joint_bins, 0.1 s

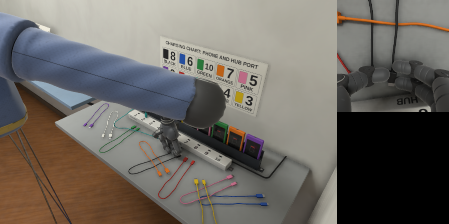R joints 68 49 -98 104 -70 -27 65, 670 -318 855, 9 -9 -99, 22 97 -7, 6, tips 0 -17 158, 15 8 161, -15 14 160. Torso joints 913. Base. Camera 39 -950 1661, 58 61 -54, 73 -69 1

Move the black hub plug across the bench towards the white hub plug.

129 128 129 131 125 128 131 0 128 128 128 128 128 128 128 128 128 128 128 128 128
